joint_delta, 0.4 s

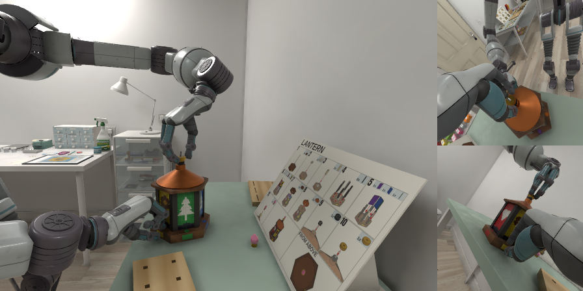R joints 14 52 -34 113 144 -6 -106, 542 -137 31, 47 48 -74, 52 53 67, 0, tips 21 44 153, 24 72 155, 9 54 93. L joints 107 24 -103 90 126 -68 -81, 599 -70 224, 1 2 -100, 73 68 2, 31, tips 22 -32 153, 34 -83 154, 9 -84 155. Torso joints 522. Base. Camera 657 -726 371, 7 98 -18, 100 -7 2

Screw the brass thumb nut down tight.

R504502496499500503501500i500496499m500500500 L570572411637388793914499t500500500i500500500m500500500 T499 B500500500
